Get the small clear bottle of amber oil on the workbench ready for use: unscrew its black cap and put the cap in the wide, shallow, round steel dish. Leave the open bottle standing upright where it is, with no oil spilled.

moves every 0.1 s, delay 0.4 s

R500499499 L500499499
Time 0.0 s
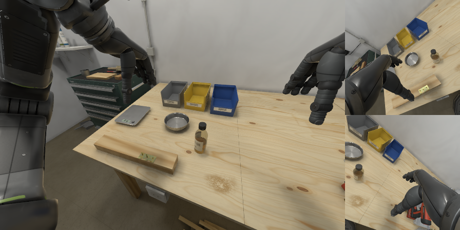C535 R564532300500600500538500593096t515488623i521606624m504606625r487607622l472604602e612515233 L477529322500600499462499407096t515512623i521394624m504394625r487393622l472396602e407530309

hold
Li501500500r500511501l500502501
Li502500500m501500500r500542494l502524507
Li502500500m502500500r502563467l506554496
Lr503551448l507561468
Lr502523457l505538455
Ll501511465
Ll500500486
Li501501500r500499495l500499494
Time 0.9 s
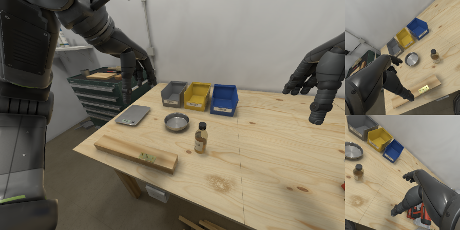C535 R564532300500600500538500593096t515488623i521606624m504606625r487607622l472604602e612515233 L477529322500600499462499407096t515512623i523395624m505394625r488450602l476438605e407530309

R499504500502500503500 L505502500500504500500t500498501m500502500r500500498l501500498
R498512504503500508500 L512507504500509499500t500499500i500502501m500501500r500500497l501499497e496503499
R499525510506500515500 L522514509499517498500i500503501e493503497
R500537517508500521500 L531520514497524496500t500487503i499511502m500508500r500500497l500500498e494509500
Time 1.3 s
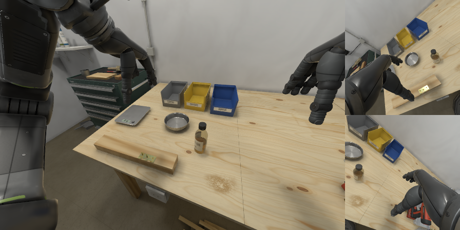C535 R564532300500600500538500593096t515488623i521606624m504606625r487607622l472604602e612515233 L477529322500600499462499407096t515512623i523395624m506394625r490460570l478462563e407530309

R500544520510501525500 L537524516496529494500t500493501i500504500m500503500r500500499l500501500e501518507
R499544520511501526500 L539526518494531493500i500502500m500505500l500500501
R497545519511501526500 L538526519492531492500t500499499i500502499m500505500l500500501
R495545519512500526500 L538525519491531492500t500497500i500504500
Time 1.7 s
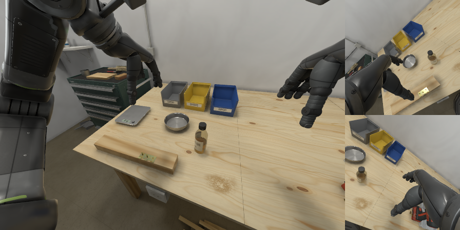C535 R563537303490599504538500593096t515488623i521606624m504606625r487607622l472604602e616520232 L481532324501600499452500412096t515511623i524397625m506395625r490460567l479461560e406531309

R493546520512500526500 L538526519490530492500t500495500i500504500m500505500
R491547521512501526500 L540527520488531493500t500495500i500504500m500505500
R489547521511501526500e505543491 L540527521486531495500t500496500i500504500m500505500
R485546519511501526500 L538527520485530496500t500496500i500504500m500505500
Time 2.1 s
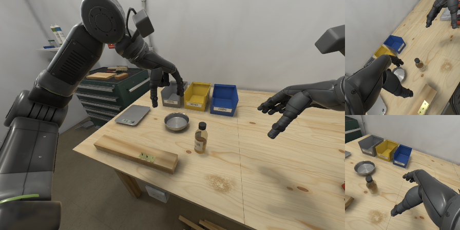C535 R561554311458589517539500592096t515488623i521606624m504606625r487607622l472604602e624538227 L496542331507599489421498438086t515503624i523403626m506402625r490460566l479461560e409538313

R483541516510500525500 L535524517486528498500t500496500i500504500m500505500
R481535513509500522500 L530522514487524499500t500496500i500504500m500505500
R481528512508501518500 L526518512489521500500t500496500i500504500m500505500
R481523509505501512500 L520515509491516500500t500496500i500504500
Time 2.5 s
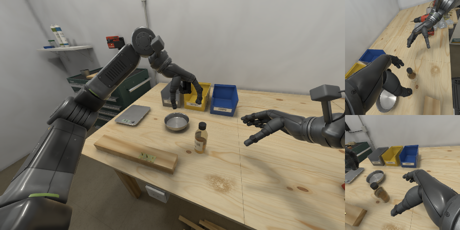C535 R556574321428563531539500592096t515488623i521606624m504606625r487607622l472604602e628560222 L513554339505594467402499481073t515497625i523409626m506409625r490460566l478461560e431549322

R484517507 L515511506494512501500t500486499i500507500m500507499r500499499l501500499
R490508504501500502500 L508506502497506501500t500499500i500501500m501501500r500499500l501500500
Lt500501500
Li500498500r500500501
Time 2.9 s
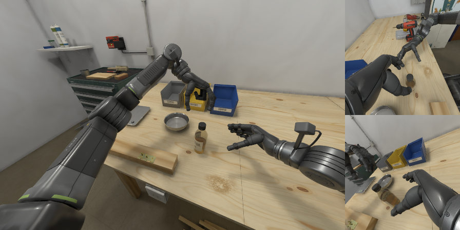C535 R549585326415539536539500592096t515488623i521606624m504606625r487607622l472604602e626573223 L523561344495588452400499510064t515493625i523414626m506414625r490460566l478461560e450550323

Lm500499500
R499499500 Lt500501500
hold
hold
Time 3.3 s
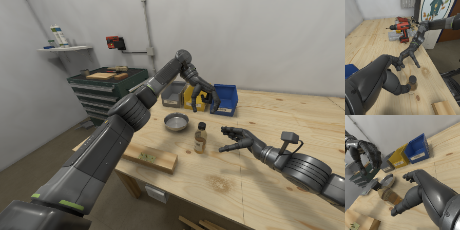C535 R545590329413534537539501592096t515488623i521606624m504606625r487607622l472604602e623580225 L527564345488584448402500521056t515488624i523417626m507418625r490459566l479461560e463548321

L498498498
R498498499
hold
hold
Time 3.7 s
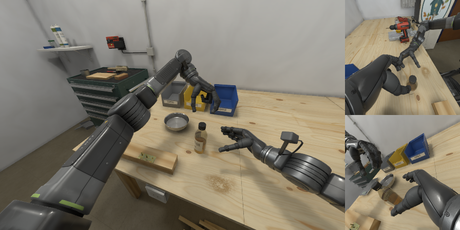C535 R545590329413534537539501592096t515488623i521606624m504606625r487607622l472604602e623580225 L527564345489585448402499521058t515489624i523417626m507417625r490460566l479461560e463548321

hold
R492499502 L498503497
R484500505r500498500l500499501 L498508494
R474501509t500507502i500496501m500498500 L497515490t500494500i500502500m500503500r500500499l500500499
R469503512t500502501i500498501 L496520487t500498500m500502500r500500499
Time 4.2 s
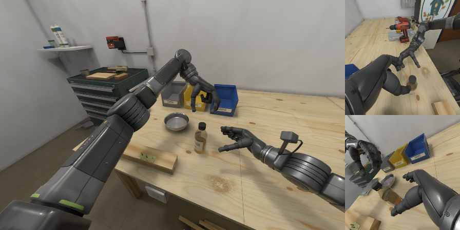C535 R545590329413534537539501592096t515488623i521606624m504606625r487607622l472604602e623580226 L527564345489585448402500521058t515490624i523417626m507417625r490460566l479461560e463548321

R466504513t500506501i500494501m500493500r500494500l500496502 L496521485t500492500i500504500m500504500e479519504
R468504512t500508500i500491500m500488500r500489500l500493504 L496519487t500501500i500501500m499500500r500500501
R475502509t500512500i500487500m500488500r500488500 L497514490m500499500r500500501
R484501505i500495500m500495500r500495500l501494503e489505513 L497509493m500499500l500500501
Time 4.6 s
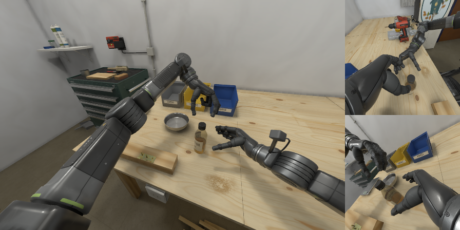C535 R538590331413534537539501592096t515491624i521603625m504605625r488605622l472603603e620583230 L526568343488585448402499521055t515487625i523417626m507418625r490460566l479461560e460551322

R492500502i500496500m500495500r500495500l501498501 L498504496t500502500
Rt500498499i500497500m500498500r500497500l500497501
Rt500511501i500489500m500492500l500497501
Rt500502500i500499500m500498500r500498500l500499500
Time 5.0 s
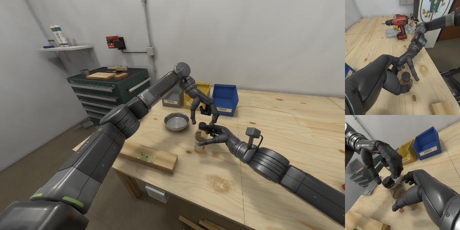C535 R526592336413534537539501592073t515503626i521591625m504593625r488593622l472596607e612590240 L525576338489585448402499521053t515487625i523419626m506419625r490460566l479461559e452559323

Rt500501499i500496500m500495500r500495500l500495501
Rt500499499i500496500m500495500l500491501
Rt500503500i500496500r500495500l500491501
Rt500505500i500495500m500495500r500495500l500493500
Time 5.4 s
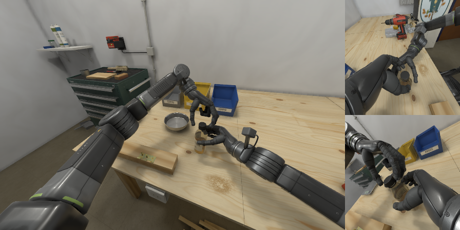C535 R526592336413534537539501592063t515508625i521585626m504588625r488590622l472592608e611590240 L525576338489585448402500521054t515487625i523419626m506419625r490460566l479461560e451559323

Rt500505500i500495500m500495500r500495500l500494500
Rt500504500i500495500m500495500r500495500l500494500
Rt500504500i500495500m500495500r500495500l500494500
Rt500499500i500499500m500495500r500495500l500494500
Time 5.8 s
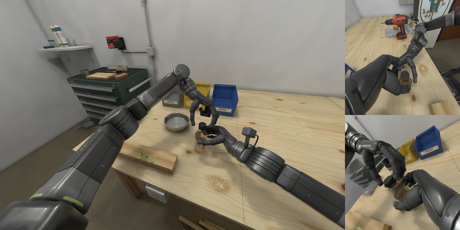C535 R526592336413534537539501592058t515509625i521582626m504582625r488584622l472583609e611590240 L525576338489585448402500521054t515487625i523419626m506419625r490460566l479461560e451559323

Rt500512499i500494499m500497499r500493500l500498500
Rt502534492i500484496m500493497
Rt505551481i499474492m500488496
Rt505552479i499472492m500486496r500492498
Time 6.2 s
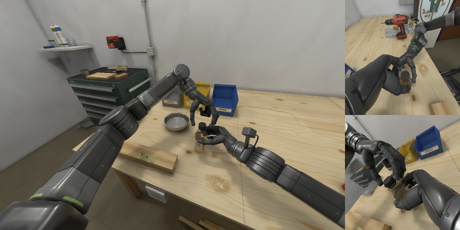C535 R526592336413534537539501592050t515512625i521577626m504577626r488578622l472575609e611590240 L525576338489585448402500521054t515487625i523419626m506419625r490460566l479461560e451559323

Rt505552478i499469490m500482495l500498500
Ri500468490r501491498l500497500
R499500499m501482495
R499501499
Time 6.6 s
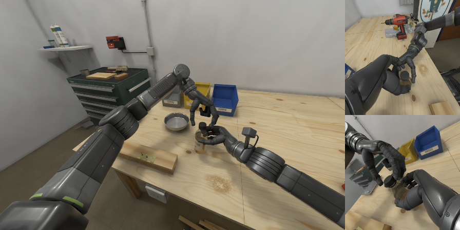C535 R526592336413534537539500592046t516516624i521576625m504577625r487575622l472574609e611590240 L525576338489585448402500521054t515487625i523419626m506419625r490460566l479461560e451559323

R499501499
R499501499
R499503500
R498505500 L500499499
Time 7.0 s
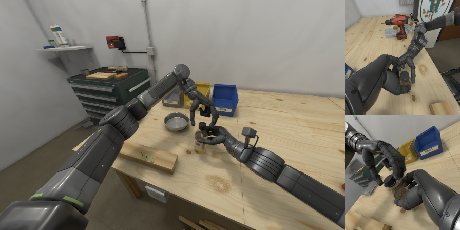C535 R526592336413534537539500592045t516516624i522576625m504576625r488574622l472571609e611590240 L525576338489585448402500521054t515487625i523419626m506419625r490460566l479461560e451559323

hold
hold
hold
L499500500t500497500i500503500m500503500
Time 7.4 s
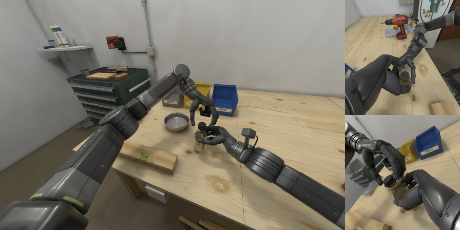C535 R526592337413534537539500592045t517515624i522575625m504576625r488574621l472571609e611591241 L525576338489585448402500521054t515487625i523419626m506419625r490460566l479461560e451559323

Rt502552477 L498501500t500495500i500505500m500505500
Lm500505500
Lt500495500i500505500m500505500
Lt500496500i500505500m500505500
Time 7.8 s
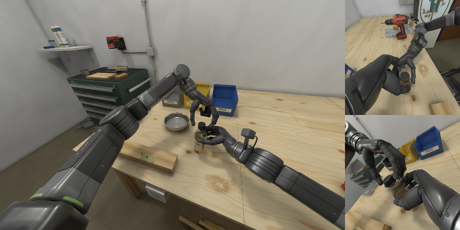C535 R526593337413533537539499592045t518515624i523576625m505576625r488574621l472571609e611591241 L525576338489585448402499521054t515487625i523419626m506419625r490460566l479461560e451559323

Lt500496500i500505500m500505500
Lt500496500i500505500m500505500
Lt500495500i500506500m500505500
Lt500495500i500506500m500505500
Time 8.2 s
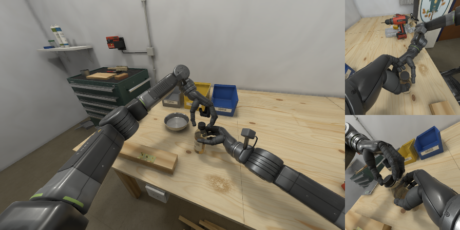C535 R526593337413533537539499592045t518516624i523576625m505576625r488574621l472571609e611591241 L525577338489585448402499521042t515482625i523425626m506425625r490460566l479461560e451560323

Lt500495500i500506500m500505500
Rt501552477 Lt500495500i500506500m500505500
Lt499500500i500501500m500505500
Lt500490497i499506498m500504498r500500499l500500499
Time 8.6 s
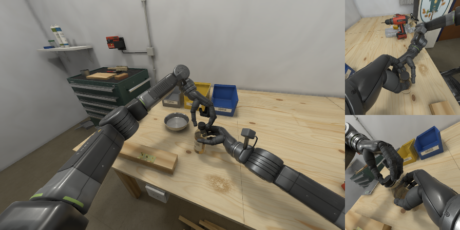C535 R526593337413533537539499592045t518516624i523576625m505576625r488574621l472571609e611591241 L525577338489585448402499521030t515477625i523432626m506432625r490460566l479461560e451560323

Lt503469489i498516494m499512494r500500497l501500498
Lt506454477i497524490m499520489l501500497
Lt505462483i497520492m499516492r500500497
Lt505463484i496521492r500500497l501500497
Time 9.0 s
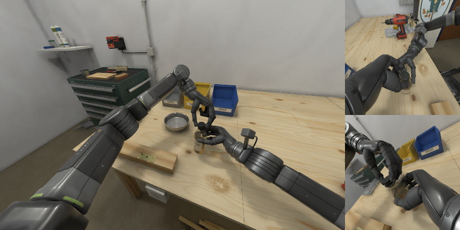C535 R525593337413533537539499592045t517516624i523576625m505576625r488574621l472571609e611591241 L525577338489585448402500521025t515476625i524435626m506436626r490460566l478461560e451560323

Lm499516493r500500497
L500499499t506464484r500500497l501499498
Lr500500497l500500498
Rt500552477
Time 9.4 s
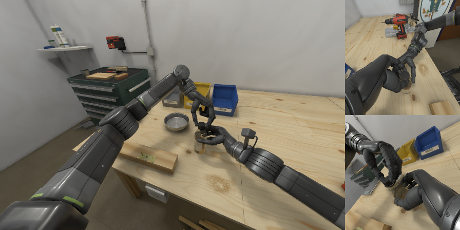C535 R526593337413533537539500592045t517516624i523576625m505576625r488574621l472571609e611591241 L525577338489585448402499521021t514472624i524435626m506437624r490460563l479461557e451560323

Lr500499497l500500498
L499499500500494500500
L497499500500480500500
L495500500500468499500t507459480i497524490m500518491r499499499l500499499
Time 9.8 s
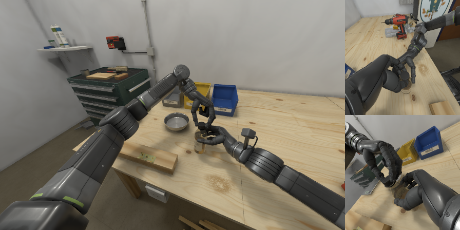C535 R526593337413533537539500592045t517516624i523576625m505576625r488574621l472571609e611591241 L525577338488585448402499521021t514472624i524435626m505437624r490460559l479461554e451560323

L493500499500461499500t509455476i496527488m500521489
L494500499500460499500t511452472i495528487m499524487r500499499l500499499e444504492
L496500498500460499500m495526486r500499499l500499499e450498490
L497500497500461499500t515454474i493528487m493528485r500498499e457494489
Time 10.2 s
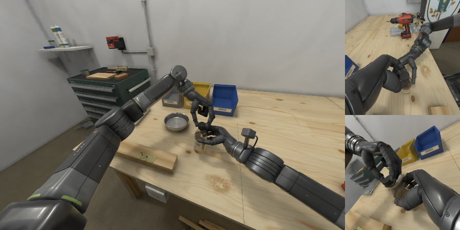C535 R525592337413533537539500592045t517516624i523576625m505576625r488574622l472571609e611591241 L525577338496585447400499505021t513472624i524436626m506436625r490459557l479460552e447561324

L497502498500460500500t520456475m497529484
L497502499499467499500t523457475i494529486m497530483l500499500
L499501499499480498500
L500502501t528459476m496531481
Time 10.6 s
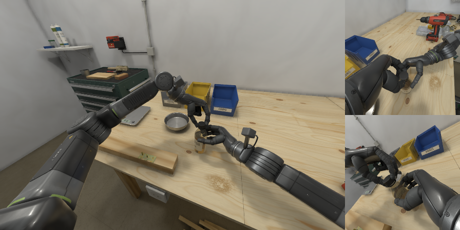C535 R526592337413533537539500592045t516516624i523576626m505577625r488575622l472571609e611591241 L524577338523585453411500455018t504467621i524436626m507433626r490458556l478459551e426563321

hold
L500502501500499500500
Li492528485m497532480
L500502501500497500500
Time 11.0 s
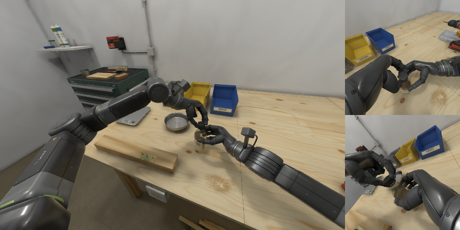C535 R526592337413533536538500592045t516516624i523576626m505577625r488575622l472571609e612591241 L524577338539585464432500427013t499464619i527439625m508433626r490457556l478458551e416560318

L500502499501486503500
L500502498503473506500i493529484m499531481
L500501497504475505500i493530483m500528484
Li493531483m500521488
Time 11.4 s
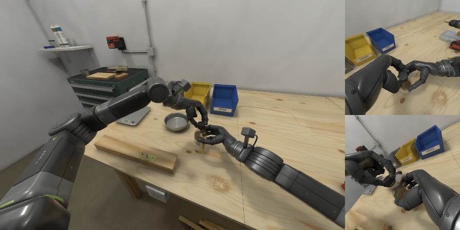C535 R526592337413533536538500592045t516516624i523576626m505577626r488575622l472571609e611591241 L524576338539585464432500427013t499464619i526439625m507433626r490457556l478458551e416560318

Rt506553477i497470490m500483495r500493499 Lt515461477i494530487m500516493
Lt511465478
R499507502 Lt505474483
Rt504534492i499485496m500492498r500496499 L500496497t505478486i497518492m500503499
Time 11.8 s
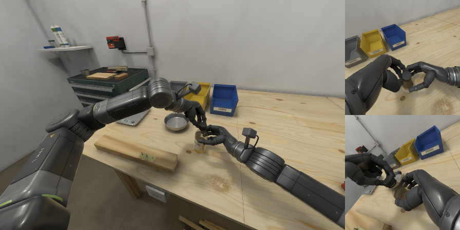C535 R526592337413533537539500592045t514515624i523574625m505576625r488574622l472571609e612590241 L523577338541589478454500411000t507458619i524438625m505449620r490457556l478458551e416556318

R499505502t500503500i501498500m500499500r500499500 L497488499t502492497i498509497m500496504r500502504l500501501
R499503502t499499500i501501500m500501500r500501500l500501500 L495482501501505502500t500513506i500497501m501484508r500504505l501502504
R499501501t499499500i500502500m500502500r500502500l500502500 L497480501503514506500t500528507i501487501m501475509r500502509l501502505
Rr500502500 L501483501507526510500t499533507i501482501m501470509
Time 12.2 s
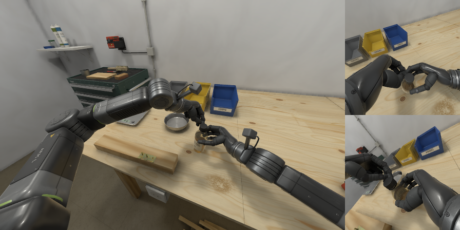C535 R526592336413533537539499592045t512513624i522572625m505574625r488574621l472571609e612591240 L524577339542588479455500411000t516446616i523447623m505458616r490457556l478458551e416556318

R500498498t499500500i500501500m500501500r500502500l500502500 L507484500513539514500t498533505i500480500m501472505r500499504e525486508
Rt500495499i499507500m500506500r500507500l500510500 L509486498518548515500t499522501i500482500m500481501r500500502l500500502e532487509
Rt502493499i498515500m499512500r500512500l500516500 L510487494522553514500m500488500e533487508
Rt502491500i498517500m499516500r500516500l501514500 L507489489525554510500m500494500l500500502
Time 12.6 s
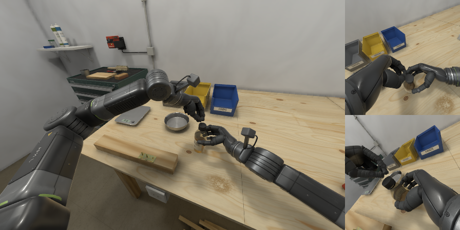C535 R526592337414534537539500592051t513510624i523575625m505576625r488575621l472573609e611591241 L522571339535591476445500417006t516461622i523438625m506442623r490460563l478460555e416554318

Rt502494501m499512500r500511500l501508499 L504491486527555505500
Rt501497501i500504500m500506500l501504499 L499495486527555500500
Rt501500500m500500501l500504499 L494500487526555495500l501500501
Rm500499500 L490503489525553491500e491518499
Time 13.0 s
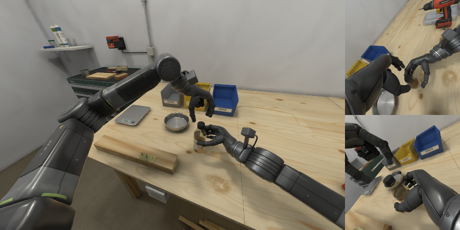C535 R525592336413534537539501592070t514503623i521589625m504588625r488587622l472589609e611591241 L524566337502600492403500475057t515489624i523417625m506417625r490460566l478460558e429548321

Rt500501500 L486505493522551488500l500501501e486521498
L485505496518547486500e487523497
L486506499513540486500e491524498
L490504501508529488500e496518498
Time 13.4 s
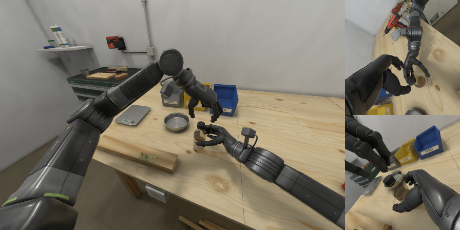C535 R525592337413534537539501592077t515501624i521593625m504593626r488593622l473592608e611591241 L523566334513596523412501547058t515490624i523417625m506417625r490460566l479460559e430553322

L495503501504516494500
Ll501500500
hold
hold
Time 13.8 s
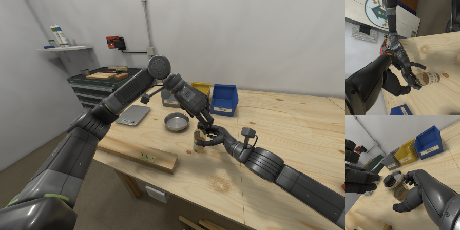C535 R525592336413534537539501592077t515501624i521593625m504593625r488593622l473592608e611591241 L519567333544586526449500586058t515490624i523417625m506417625r490460566l478461560e426561321

hold
hold
hold
R501499498
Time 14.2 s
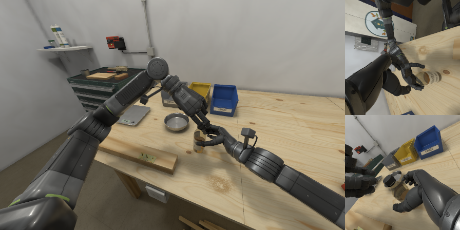C535 R525593337413534537539501592077t515501624i521593625m504593625r488593622l473592608e611591241 L519568334547585525453500588058t515490624i523417625m506417625r490460566l479461560e426562321

hold
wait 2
R499499500t500503500i500497500m500498500r500498500l500499500 L503503501t500499500m500501500
R499499502t500507501i500495501r500494500l500496501 L506509504i500501500
R499499503t501525499i499487501m500493500r500494500 L510516507t501494500i500503500m500503499r500500499
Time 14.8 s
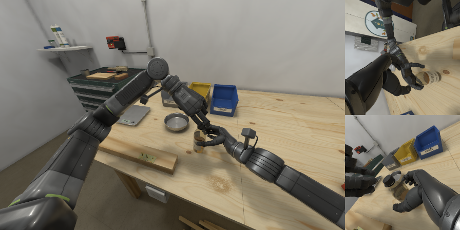C535 R526593336413534537539501592077t515501624i521593625m504593625r488593622l473592608e611591240 L519568334547585525453500588058t515490624i523417625m506417625r490460566l479461560e426562321

R499499502t500504500i500495500m500496500r500497500l499497500 L511519507t500498500i500502500m500501500r500500499
Rt500501499i500498499m500495500r500495500l499500499 L509517505t500494500i500503500m500503500l500500499
Rt499494500m500495500r500495500l499502499 L506511503t500502500i500500501m500500501r500500501l500499500
R500499499t500498500i500501500m500495500r500495500l499503498 L502504502t500502500i500499500l500500501
Rm500495500r500495500l499503498 L501501500i500499500m500499500l500500501
